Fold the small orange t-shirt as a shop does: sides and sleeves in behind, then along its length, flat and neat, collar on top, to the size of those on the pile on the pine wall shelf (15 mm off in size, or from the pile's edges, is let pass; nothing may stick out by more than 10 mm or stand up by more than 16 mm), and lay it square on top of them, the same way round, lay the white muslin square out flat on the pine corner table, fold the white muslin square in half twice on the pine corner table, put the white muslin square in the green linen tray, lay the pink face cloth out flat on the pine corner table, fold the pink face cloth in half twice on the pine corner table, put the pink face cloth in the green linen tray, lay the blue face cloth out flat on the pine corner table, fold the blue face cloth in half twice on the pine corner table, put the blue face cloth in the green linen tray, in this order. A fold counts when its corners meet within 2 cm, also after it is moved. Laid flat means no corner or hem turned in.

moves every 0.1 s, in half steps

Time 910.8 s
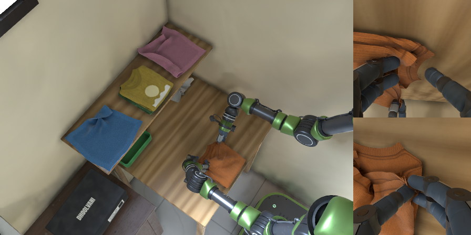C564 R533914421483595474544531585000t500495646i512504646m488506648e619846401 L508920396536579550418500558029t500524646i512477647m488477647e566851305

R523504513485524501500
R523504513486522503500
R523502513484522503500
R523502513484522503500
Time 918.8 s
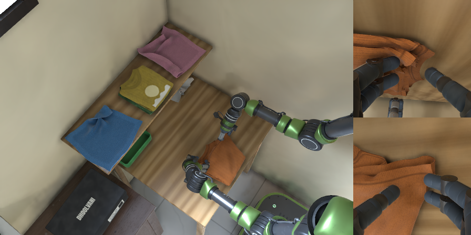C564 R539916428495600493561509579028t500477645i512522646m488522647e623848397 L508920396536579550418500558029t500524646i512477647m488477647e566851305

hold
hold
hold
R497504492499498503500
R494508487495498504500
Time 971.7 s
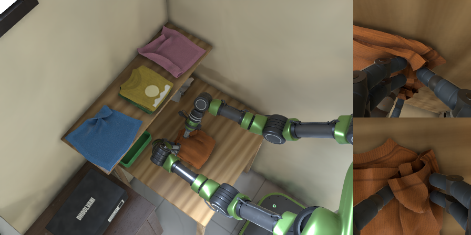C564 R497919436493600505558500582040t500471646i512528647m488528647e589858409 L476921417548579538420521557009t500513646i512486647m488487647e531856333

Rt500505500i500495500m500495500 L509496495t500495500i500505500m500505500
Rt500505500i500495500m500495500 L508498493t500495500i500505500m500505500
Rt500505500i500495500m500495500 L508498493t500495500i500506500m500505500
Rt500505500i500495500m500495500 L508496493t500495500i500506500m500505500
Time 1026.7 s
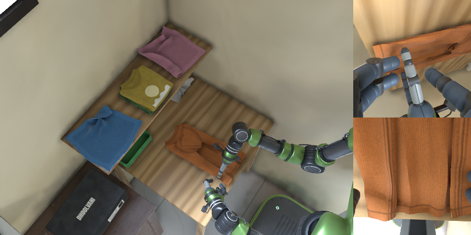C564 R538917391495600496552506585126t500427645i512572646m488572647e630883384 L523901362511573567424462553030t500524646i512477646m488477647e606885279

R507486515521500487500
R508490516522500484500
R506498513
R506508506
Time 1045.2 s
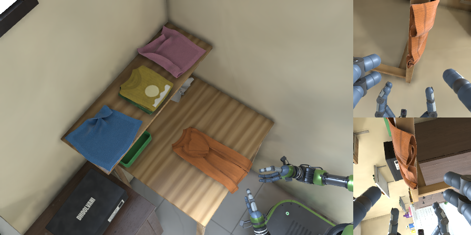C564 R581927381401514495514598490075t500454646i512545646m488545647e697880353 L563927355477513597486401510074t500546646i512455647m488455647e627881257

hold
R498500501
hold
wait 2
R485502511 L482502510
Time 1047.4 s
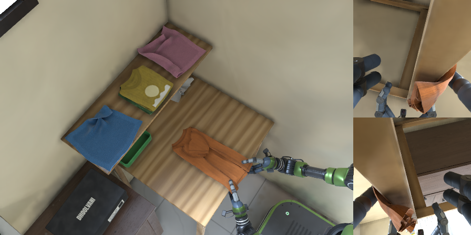C564 R563935394401514495514598490075t500454646i512545646m488545647e676886363 L544934368477513597486401510074t500546646i512455647m488455647e609886273

L501508497
R505502496 L505502496
R510502492 L510500492
R513500489 L514500491
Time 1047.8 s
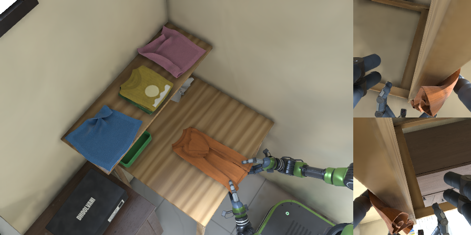C564 R563936394401514495514598490075t500453646i512545646m488545647e675886363 L545935368477513597486401510075t500547646i512455647m488455647e609886274

R513500489 L514500491
R513498489t500501500 L514498491
R514498491 L514496491
R510490492 L510490492
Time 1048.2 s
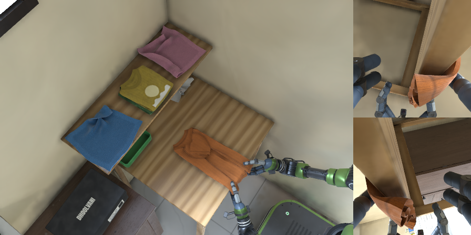C564 R565936392401514495514598490076t500453646i512545646m488545647e677886362 L547935366477513597486401510075t500547646i512455647m488455647e611886272

R507482496 L507482496
R503476497 L503476497
R502474499 L501474497
R502482499 L502480499
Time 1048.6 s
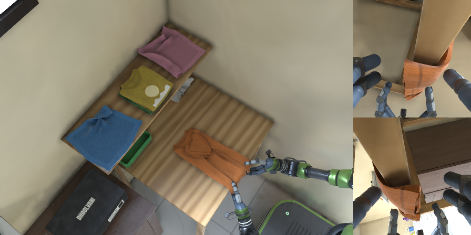C564 R566933392401514495514598490075t500453646i512545646m488545647e680885361 L547932366477513597486401510075t500547646i512455647m488455647e613886270

R502488499
hold
hold
hold
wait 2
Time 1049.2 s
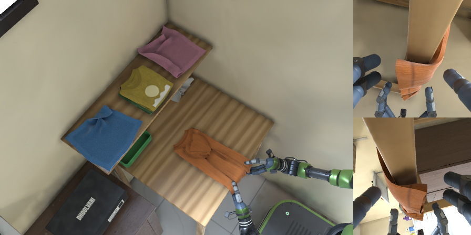C564 R566931392401514495514598490075t500453646i512545646m488545647e681885360 L547931366477513597486401510075t500547646i512455647m488455647e614885270

hold
hold
R502498499
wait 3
R496498501 L497498503
R491496505 L492496507
R488494508 L489494510
R486494509 L487494511
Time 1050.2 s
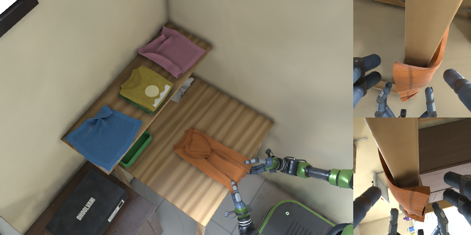C564 R565931392401514495514598490075t500453646i512545646m488545647e680885361 L546931367477513597486401510075t500547646i512455647m488455647e613886270

R486494509 L487494511
R488494508 L489494510
R492490507 L492490507
R495486504 L497488503
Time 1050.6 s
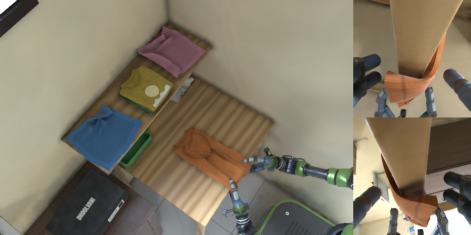C564 R563930394401514495514598490075t500453646i512545646m488545647e679886361 L544930368477513597486401510075t500547646i512455647m488455647e612886271

R498484501 L501484502
R502484499 L502482499
R504482499 L502482499
R504484499 L504484499
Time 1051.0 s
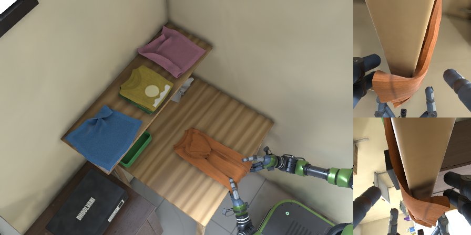C564 R562928394401514495514598490075t500453646i512545646m488545647e680885361 L544928369477513597486401510075t500547646i512455647m488455647e613886270

R507486496 L505486496
R508490493 L510490492
R511494490 L514494491
R513496489 L515496489
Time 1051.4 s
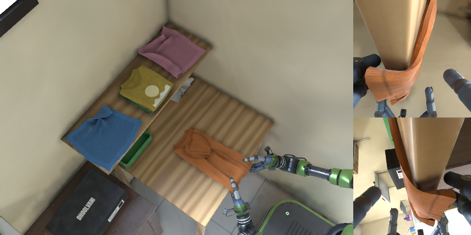C564 R563926393401514495514598490075t500453646i512545646m488545647e682885360 L545926368477513597486401510075t500547646i512455647m488455647e615885269

R515496489 L513496489
R516496490 L513496489
R514492491 L512492492
R510488492 L512490492
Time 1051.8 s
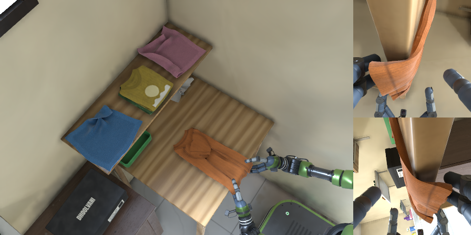C564 R566926392401514495514598490075t500453646i512545646m488545647e684885359 L547925366477513597486401510075t500547646i512455647m488455647e617885267

R508486493 L511486494
R508486493 L509484495
R509482495 L507480496
R507476496 L507478496
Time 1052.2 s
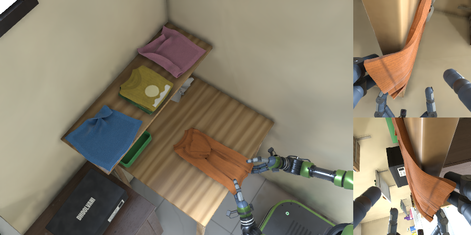C564 R567923391401514495514598490075t500453646i512545646m488545647e686884357 L549923366477513597486402510075t500547646i512455647m488455647e619884265

R503474497 L505474496
R503476497 L503476497
R502482499
R502490499
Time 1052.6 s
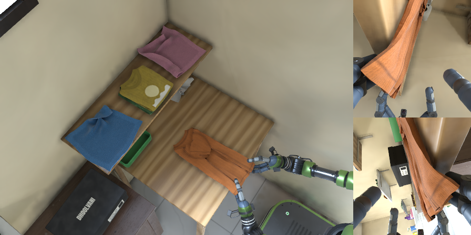C564 R567920391401514495514598490075t500453646i512545646m488545647e689883356 L549920365478513597486401510075t500547646i512455647m488455647e621884264

hold
L500498500
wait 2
R502502499t500505500i500495500m500495500 L502500499t500495500i500505500m500505500
R502504499 L502502499
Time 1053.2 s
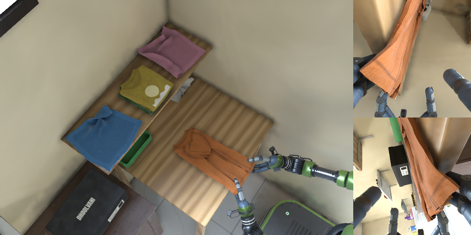C564 R567919391401514495514598490074t500454646i512545646m488545647e689883356 L549919365477513597486401510074t500546646i512455647m488455647e621884264

R502506499t500505500i500495500m500495500 L504506499i500505500
R501506497t500505500i500495500m500495500 Lt500495500i500505500m500505500
R501506497t500505500i500495500m500495500 L501506497t500495500i500505500m500505500
R501506497t500505500i500495500m500495500 L501506497t500495500i500505500m500505500
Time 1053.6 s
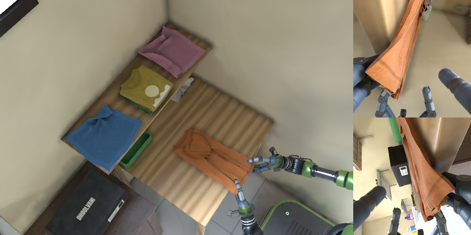C564 R567920390401514495514598490061t500460646i512539647m488539647e688883356 L549920365477513597486401510061t500540646i512461647m488461647e621884264

R502506499t500505500i500495500m500495500 L501506497t500495500i500505500m500505500
R502506499t500505500i500495500m500495500 L504506499t500495500i500505500m500505500
R504506499t500505500i500495500m500495500 L504506499t500495500i500505500m500505500
R503506497t500505500i500495500m500495500 L504506499t500495500i500505500m500505500
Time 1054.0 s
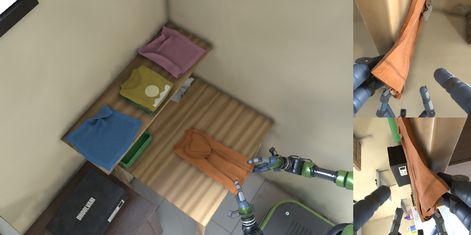C564 R568921390401514495514598490050t500466646i512533647m488533647e688883356 L550921365477513597486401510051t500535646i512467647m488467647e620884264

R503506497t500505500i500495500m500495500 L501506497t500495500i500505500m500505500
R501506497t500505500i500495500m500495500 L501506497t500495500i500505500m500506500
R502506499t500505500i500495500m500495500 L501506497t500495500i500505500m500506500
R502506499t500505500i500495500m500495500 L502506499t500494500i500505500m500506500
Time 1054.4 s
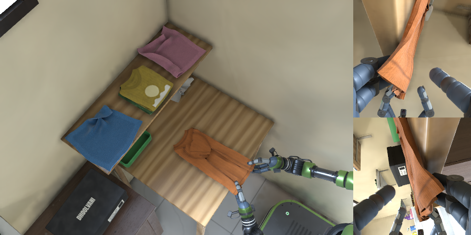C564 R568922390401514495514598490039t500472646i512528647m488528647e688884357 L550922365477513597486401510039t500529646i512472647m488473647e620884264

R504506499t500505500i500495500m500495500 L502506499t500494500i500505500m500506500
R504506499t500505500i500495500m500495500 L504506499t500494500i500505500m500506500
R504506499t500505500i500495500m500495500 L504506499t500494500i500505500m500506500
R501506497t500505500i500495500m500495500 L504506499t500494500i500505500m500506500
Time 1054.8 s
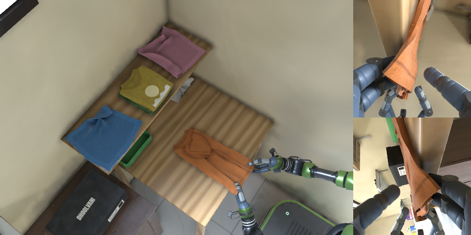C564 R568924390401514495514598490028t500477646i512522647m488523647e688884357 L550923365477513597486401510026t500522646i512478647m488479647e620884265

R501506497t500505500i500495500m500495500 L501506497t500494500i500505500m500506500
R501506497t500505500i500495500m500495500 L501506497t500494500i500505500m500506500
R502506499t500505500i500495500m500495500 L501506497t500494500i500505500m500506500
R504506499t500505500i500495500m500495500 L502506499t500494500i500505500m500506500
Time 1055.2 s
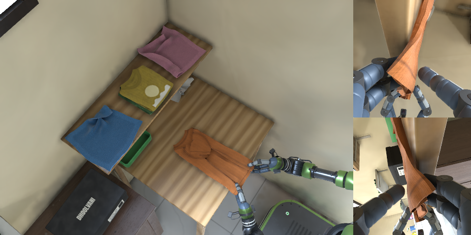C564 R568925390401514495514598490017t500483646i512517647m488517647e687884357 L550924364477513597486401510013t500515646i512483647m488486647e620884265

R504506499t500505500i500495500m500495500 L502506499t500494500i500505500m500506500
R501506497t500505500i500495500m500494500 L502506499t500494500i500505500m500506500
Rt500505500i500495500m500494500 Lt500494500i500505500m500506500
Rt500505500i500495500m500494500 Lt500494500i500505500m500506500
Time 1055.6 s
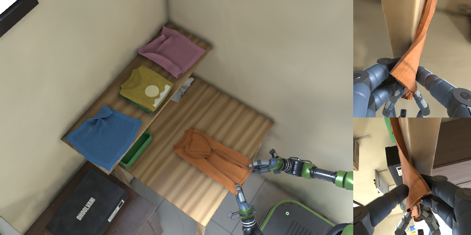C564 R569926390401514495514598490006t500489646i512512647m488511647e687884357 L550926364477513597486401510001t500509646i512489647m488492647e619884265

R502500499t500506500i500495500m500494500 L502500499t500494499i500506499m500507499
Rt500506500i500495500m500494500 Lt500493499i500506500m500508499
Rt500506499i500494499m500493499 Lt500497498i500507499
Rt500503499i500493499m500492499 Lt500497498i500507499m500504498
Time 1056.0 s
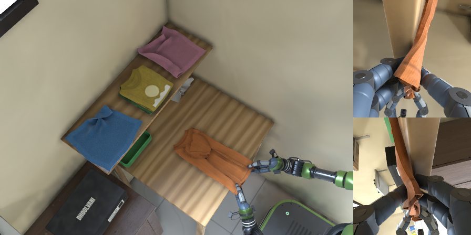C564 R569926390401514495514598490000t500492647i512509648m488508648e687884357 L551926364477513597486401510000t500508647i512491648m488493649e619884265

Ri500493499 Li500509499
Ri500492499m500496498 Lt500490496i500507497m500510496
Rt500511495i500493497m500491496 Lt500478489i500515492m500519491
Rt500524488i500484492m500482491 Lt500468480i500523486m500527485
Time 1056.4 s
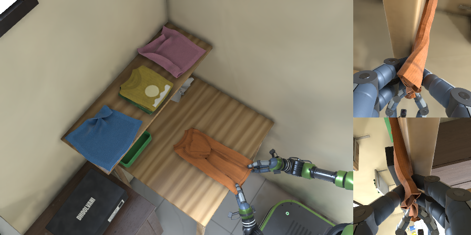C564 R569926390401514495514598490000t500490647i512506648m488506648e687884357 L551926364477513597486401510000t500508647i512494648m488494648e619884265

Rt500533479i500476485m500474485 Lt500465477i500526484m500529483
Rt500535477i500474484m500472483 Lt500467477
Lt500467478i500525485
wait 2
R504492494497498497500 L505492496496502495500
R509484490493496492500 L510484492495504491500
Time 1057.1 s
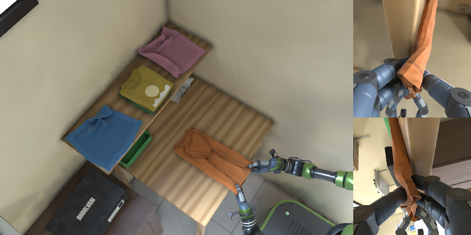C564 R569925389401515495515598489000t500492646i512505647m488505648e687884357 L551925364478514597485402511000t500507646i512494647m488495648e619884265

R514478487490494489500 L516478490494508487500
R516474484490494489500 L519474487493508485500
R516472484489494487500 L519474487491508486500
R518472483489494487500 L519472487490506484500
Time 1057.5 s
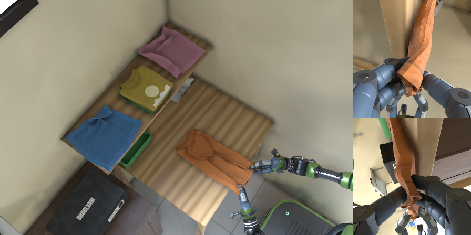C564 R571922387403521490522596484000t500493646i512505647m488505648e692882354 L554922362483520597478404516000t500507646i512494647m488495648e624883262

R520470485489496485500 L520470485490504484500
R522468484489498485500 L522470484490504484500
R524466483489500485500 L524468483490502484500
R524466483489500485500 L526466483490500482500
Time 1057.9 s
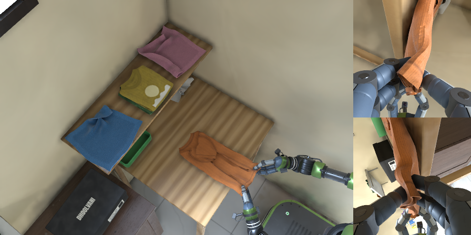C564 R574917384405528487530593479000t500493646i512505647m488505648e699879350 L557917360487526596470407521000t500507646i512495647m488495648e630880258

R526466483489500485500 L525466481488500483500
R526468483489500485500 L525466481488500483500
R524470483489500485500 L524470483490500484500
R522472484489500487500 L522472484491500486500
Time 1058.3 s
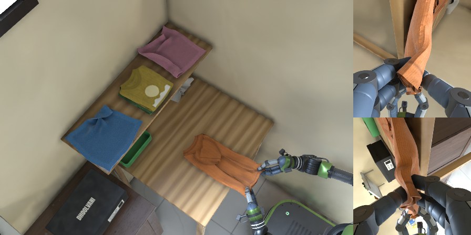C564 R578912382408535485538588473000t500493646i512505647m488505648e705876347 L561912357490533594462412527000t500507646i512495647m488495648e637877253

R520474485492500488500 L521474487492500488500
R518476485492500490500 L518476485492500490500
R518476485492500490500 L518476485492500490500
R518476485492500490500 L518476485492500490500
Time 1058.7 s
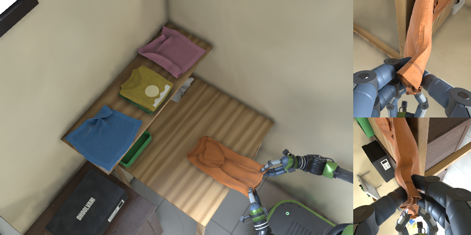C564 R581909379410540484543585469000t500493646i512505647m488505648e710873345 L564909355492538592457415531000t500507646i512495647m488495648e641874250

R519476487492500490500 L519476487492500490500
R519478487492500490500 L519478487492500490500
R514484491 L514484491
hold
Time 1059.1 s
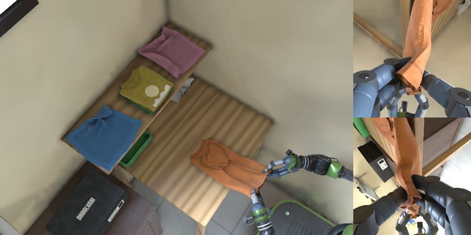C564 R584906377412544482547581466000t500493646i512505647m488505648e714870343 L567906353494541591453419534000t500507646i512495647m488495648e644871248

L502496499499500498500
R500498500 L500498500
hold
hold
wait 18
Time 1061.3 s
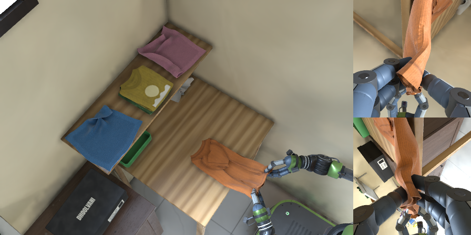C564 R584905377412544482548581466000t500493646i512505647m488505647e715870343 L567905353494541591452419534000t500507646i512495647m488495648e644871247

R491490505496498495500 L492490507498502494500
R483480512490498491500 L483480512496504489500
R474470517487496487500 L476472517493504485500
R473468520487496486500 L470468519492504484500
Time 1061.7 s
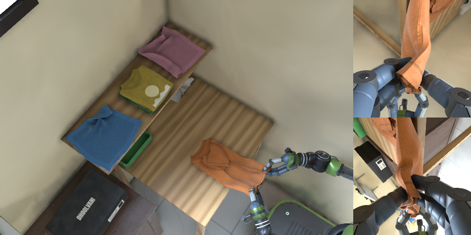C564 R582903379414547479552577463000t500493646i512505647m488505647e712871343 L565902355498544590449422537000t500507646i512495647m488495648e643872249

R471466520487496486500 L470468519492504482500
R472466522487498486500 L470466519492504482500
R473466520487498486500 L470468519492502482500
R473468520487498486500 L471468520492502482500
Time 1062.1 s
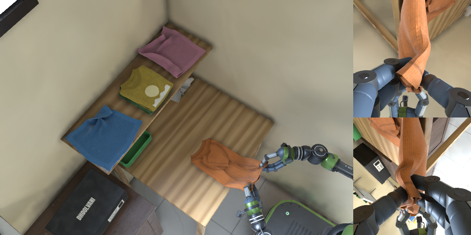C564 R577898382419552474558570459000t500493646i512505647m488505647e707874344 L560898358504547588442429541000t500507646i512495647m488495648e640875254

R473470520487498486500 L471470520490502482500
R471474520486500484500 L471472520490502482500
R471476520486500484500 L473476520490502482500
R471478520488500483500 L473478520490500482500
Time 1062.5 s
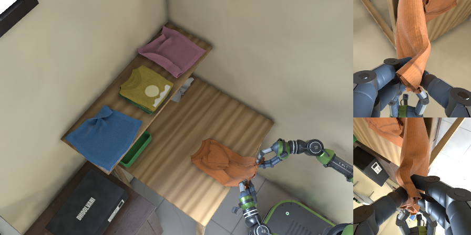C564 R573894385423556469564562455000t500493646i512505647m488505648e700878347 L556894361510551585437437545000t500507646i512495647m488495648e634879258

R474478522488500483500 L473478520488500483500
R474478522488500483500 L473478520488500483500
R474478522488502483500 L473478520488500483500
R473480520488502483500 L473478520488500483500
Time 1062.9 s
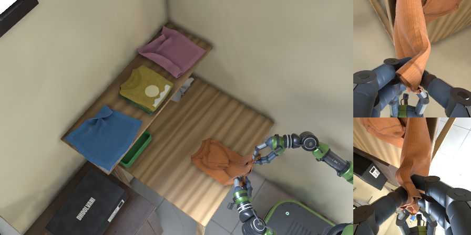C564 R569891388428561466569554452000t500493646i512505647m488505647e692882351 L552891364515555582432445549000t500507646i512495647m488495648e627882262

R471480520488502483500 L471480520488500483500
R471482520488500483500 L471480520488500483500
R471484520488500483500 L471484520488498483500
R470486523487500481500 L469486521485498482500
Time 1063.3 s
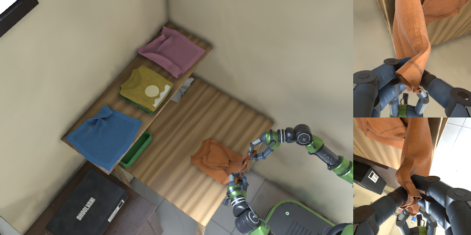C564 R564888391435565461574543448000t500493646i512505647m488505647e683885357 L547888368521559578427457552000t500507646i512495647m488495648e619885268

R470488523487500481500 L469488521485500482500
R470490523487500481500 L467490522485500482500
R470490523487500481500 L467490522487500481500
R470490523487500481500 L467490522487500481500
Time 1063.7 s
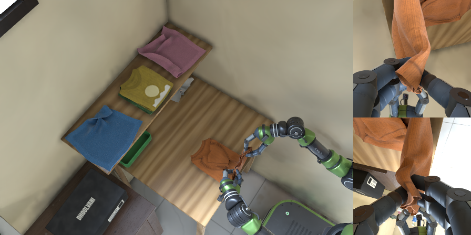C564 R559887395442568456578531445000t500493646i512505647m488505647e673886364 L542887371527562573423468555000t500507646i512495647m488495648e609886274

R470490523487500481500 L469490521487500481500
R469492521487500481500 L469492521485500482500
R468492524487502481500 L467492522485498482500
R466494524487502481500 L467494522485498482500
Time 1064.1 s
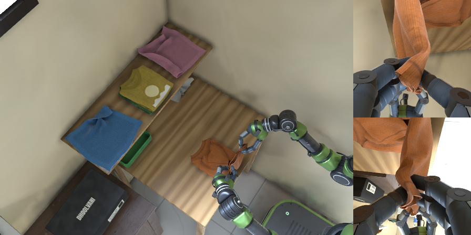C564 R554886399448571452580519443000t500493646i512505647m488505647e663886371 L537886375533565569420481557000t500507646i512495647m488495648e600886281

R466498524487500481500 L466498524485500482500
R464504525485500480500 L464502525485500482500
R463508527485500480500 L463508527487500479500
R461510528485500480500 L461510528487500479500
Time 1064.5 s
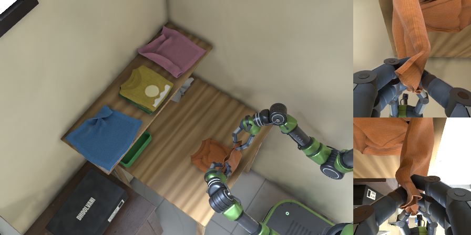C564 R548887403456572446581506442000t500493646i512505647m488505647e653885378 L532886379541565564419494558000t500506646i512495647m488495648e590885287

R461512528487500479500 L461512528485500480500
R461514528487500479500 L460514526485500480500
R461516528487500479500 L460514526485500482500
R463516527487500481500 L462516526487500481500
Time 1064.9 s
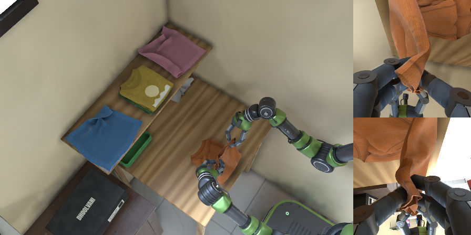C564 R542889407465572440581492442000t500493646i512505647m488505647e643882384 L525889383548565558419508558000t500506646i512495647m488495648e580882294

R465520527488500483500 L464520525488498483500
R466524524488500483500 L464524525489498485500
R466528524489502485500 L466528524489500485500
R466530524491502486500 L468530524489500487500
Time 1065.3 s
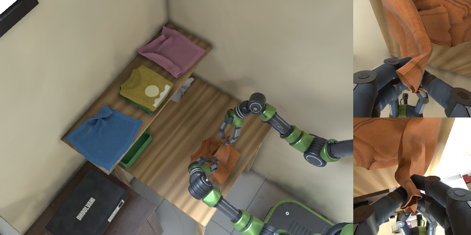C564 R537893411471570435580481443000t500493646i512505647m488505648e635878390 L520893387554564554420519557000t500506646i512495647m488495648e573879299

R468532524491500486500 L468532524489500487500
R468532524492500488500 L468532524490500489500
R469532521492500488500 L469532521492500488500
R471534520492500488500 L471534520492500488500
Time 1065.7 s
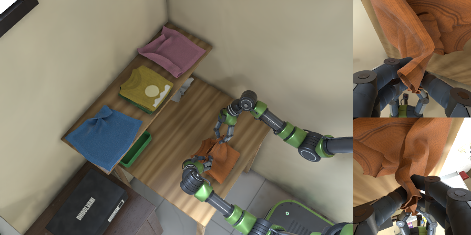C564 R531899415476569432579473445000t500493646i512505647m488505648e629874394 L514898391558563551422527556000t500506646i512495647m488495648e566875303

R473536520494500489500 L474536517492498490500
R476536517494500489500 L476536517492498490500
R478538516495502491500 L478538516493500492500
R482538515495502491500 L480538515494500494500
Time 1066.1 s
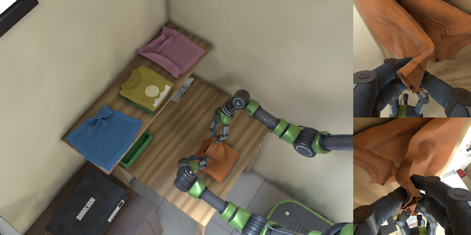C564 R527905418480568429577466446000t500493646i512505647m488505648e624870398 L510904393562562549423534555000t500506646i512495647m488495648e561872307

R482538515496502493500 L481538513494500494500
R483540512496500493500 L481540513496500493500
R481540513496500493500 L481540513496500493500
R483538512496500493500 L483538512496500493500
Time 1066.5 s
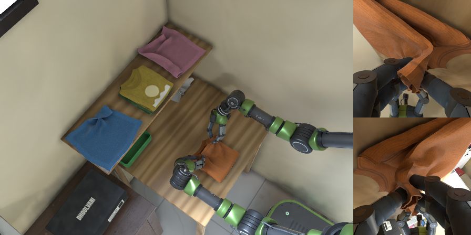C564 R524911420482566427575461447000t500493646i512505647m488505648e619866401 L507911396564560547425538554000t500506646i512495647m488495648e557868310

R488526508 L488526508496498495500
R495514504
hold
hold
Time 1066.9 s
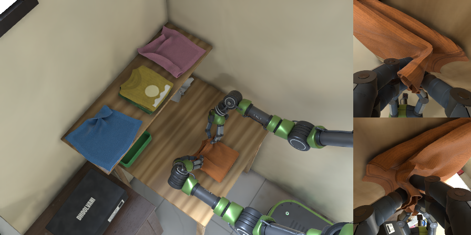C564 R523914421483566427575460447000t500493646i512505647m488505648e617864403 L506914397565560546425540553000t500506646i512495647m488495648e554865312

R502498499 L502498499
hold
hold
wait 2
R503500497497500499500 L503502497499500498500
